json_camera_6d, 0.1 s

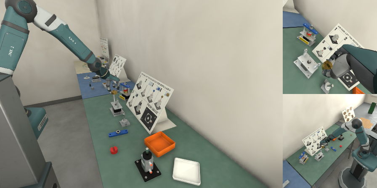R -182 -20 986, -4 87 49, 80 -26 53, 20, tips 15 23 124, 15 70 125, 7 45 63. Base. Camera 587, -3 -91 -41
{"arm": {"position": [-0.182, -0.020, 0.986], "rotation": [-0.593, -0.411, 0.692, 0.804, -0.262, 0.533], "gripper": 0.020, "thumb": [0.015, 0.023, 0.124], "index": [0.015, 0.070, 0.125], "middle": [0.007, 0.045, 0.063]}, "base": [0.000, 0.000, 0.000]}

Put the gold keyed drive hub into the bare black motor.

{"arm": {"position": [-0.182, -0.020, 0.984], "rotation": [-0.594, -0.414, 0.690, 0.804, -0.263, 0.534], "gripper": 0.004, "thumb": [0.015, 0.035, 0.121], "index": [0.017, 0.056, 0.122], "middle": [0.007, 0.045, 0.063]}, "base": [0.033, -0.001, -0.034]}
